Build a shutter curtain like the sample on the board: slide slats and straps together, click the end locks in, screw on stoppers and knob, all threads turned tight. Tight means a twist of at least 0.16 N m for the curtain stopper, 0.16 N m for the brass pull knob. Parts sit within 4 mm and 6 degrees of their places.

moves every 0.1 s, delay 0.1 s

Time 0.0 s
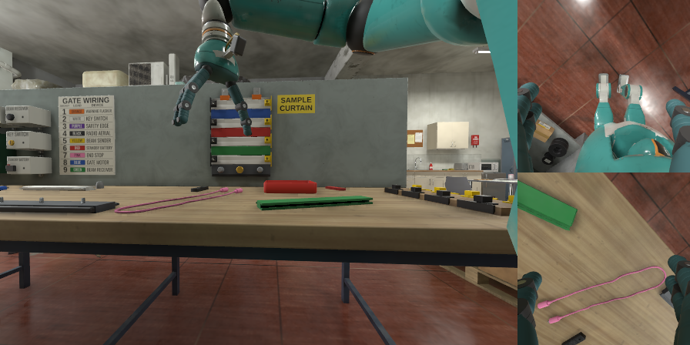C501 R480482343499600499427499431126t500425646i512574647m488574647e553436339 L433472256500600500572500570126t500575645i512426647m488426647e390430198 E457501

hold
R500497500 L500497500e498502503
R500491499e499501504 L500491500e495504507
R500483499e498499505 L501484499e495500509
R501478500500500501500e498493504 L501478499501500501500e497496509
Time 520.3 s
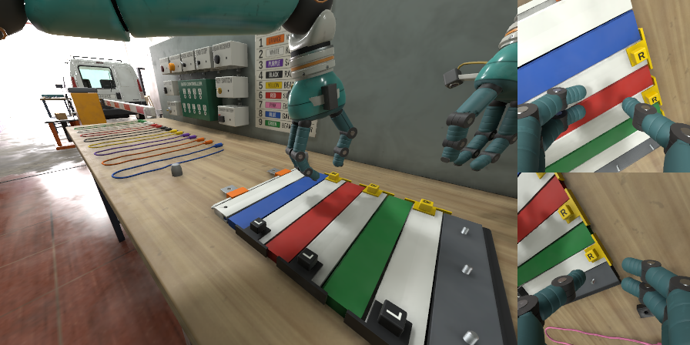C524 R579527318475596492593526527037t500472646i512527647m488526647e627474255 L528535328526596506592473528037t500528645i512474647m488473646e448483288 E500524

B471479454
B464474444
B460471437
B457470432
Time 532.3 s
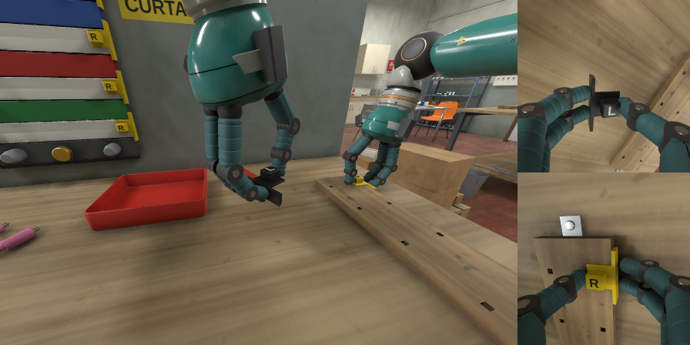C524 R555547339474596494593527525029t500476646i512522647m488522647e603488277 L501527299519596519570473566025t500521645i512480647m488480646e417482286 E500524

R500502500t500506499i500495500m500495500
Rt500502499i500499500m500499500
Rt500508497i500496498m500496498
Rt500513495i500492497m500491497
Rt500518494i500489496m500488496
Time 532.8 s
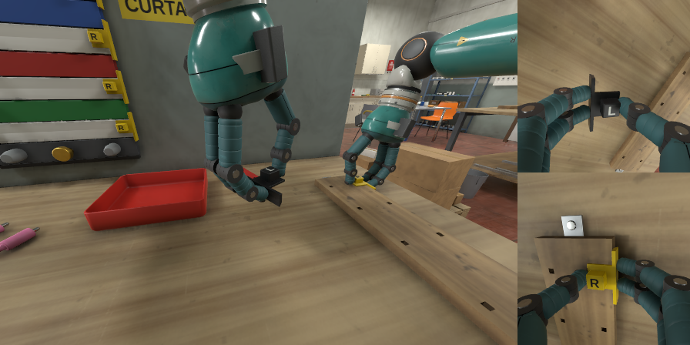C524 R555547339474596494593527525026t500477645i512520646m488520646e603488277 L501527299519596519570473566025t500521645i512480647m488480646e417482286 E500524

hold
Rt500516495
Rt500515495
hold
R501501500
R501493500
R500485500
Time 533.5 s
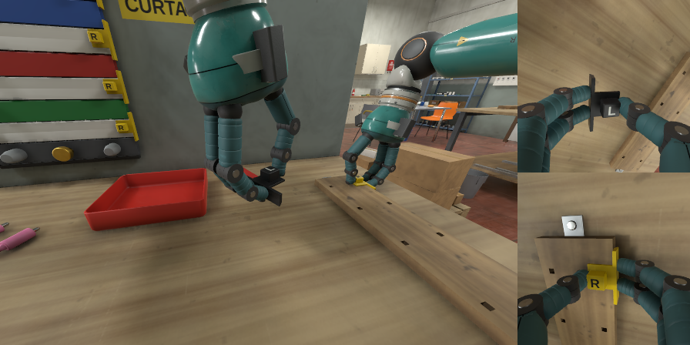C524 R555547339474596493593527525024t500478645i512520646m488520646e603488277 L501527299519596519570473566025t500521645i512480647m488480646e417482286 E500524

R499477500
R500475499500499500500
R499476499500494500500
R497478499500487500500
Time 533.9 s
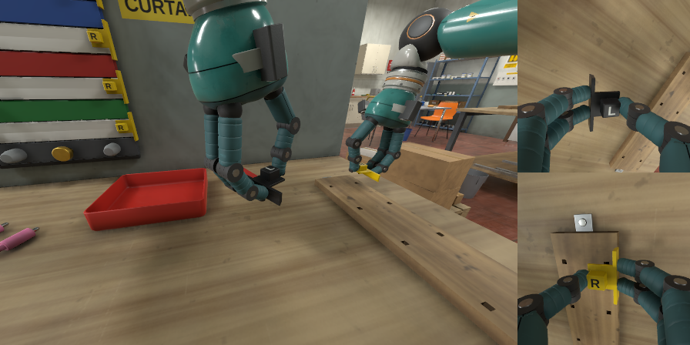C524 R555536338474596493592527529024t500479645i512520646m488520646e604483277 L501527299519596519570473566025t500521645i512480647m488480646e417482286 E500524

R495480498500477500500
R493481497500470500500
R494485497500473500500
R496490498500482500500
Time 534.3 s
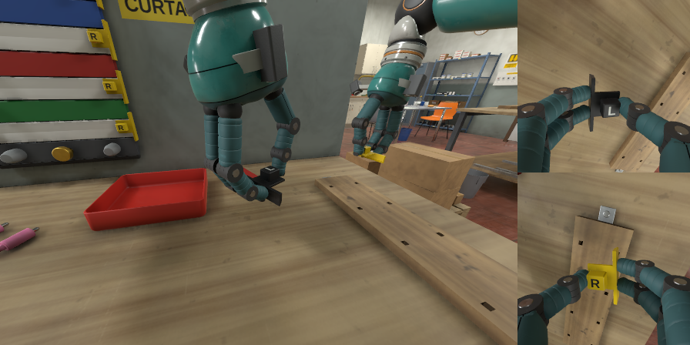C524 R552528337479596484575526561024t500479645i512520646m488520646e598479281 L501527299519596519570473566025t500521645i512480647m488480646e417482285 E500524

R499496499500491500500
R499499500
hold
hold
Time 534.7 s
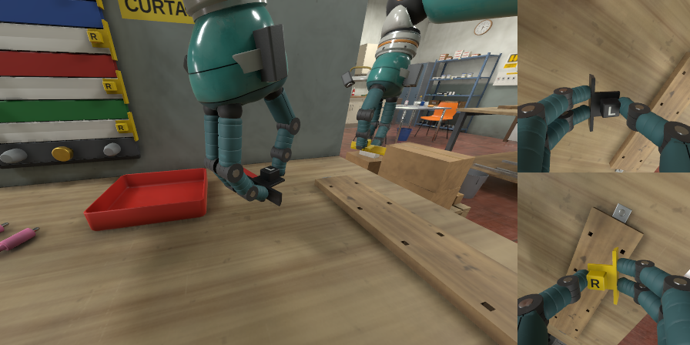C524 R552527337480596483570526566024t500479645i512520646m488520646e597478282 L501527299519596519570473566025t500521645i512480647m488480646e417482285 E500524

hold
B499503503
B497507508
B494511514
B491516519
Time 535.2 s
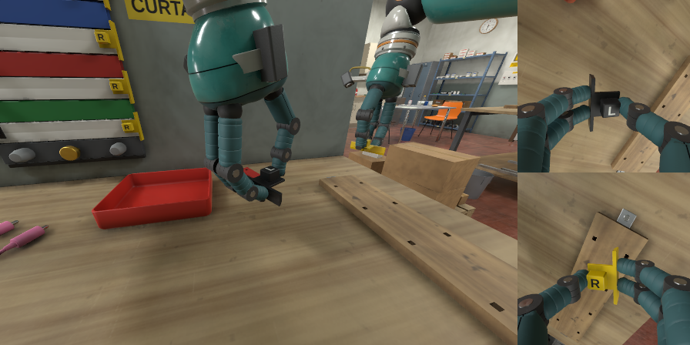C524 R552527337480596482570526566024t500479645i512520646m488520646e596478281 L501527299518596519570474566025t500521645i512480647m488480646e416482285 E500524

B489521524
B488524529
B486527533
R500500500 B484530537
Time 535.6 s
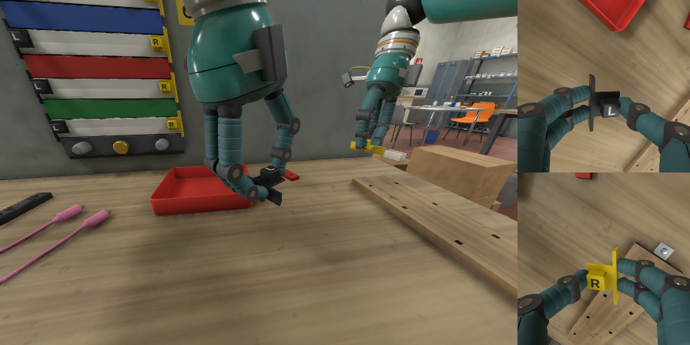C524 R552527337480596482570527566024t500479645i512520646m488520646e599478281 L501527299518596519570473566025t500521645i512480647m488480646e419482287 E500524

B483532539
B482534542
B481535543
B481536544
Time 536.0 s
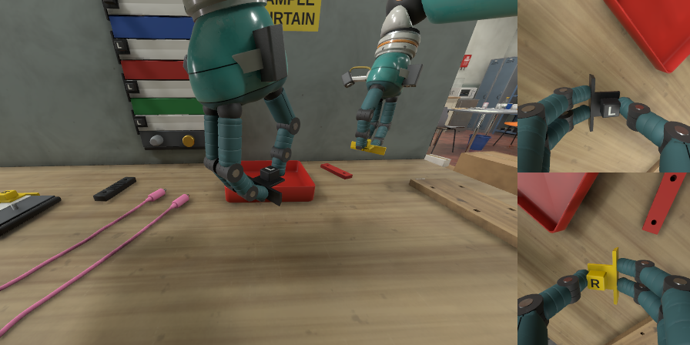C524 R552527337480596482570526566024t500479645i512520646m488520646e597478282 L501527299519596519570473566025t500521645i512480647m488480646e417482285 E500524

B481536543
B481535543
B482534541
B483532539
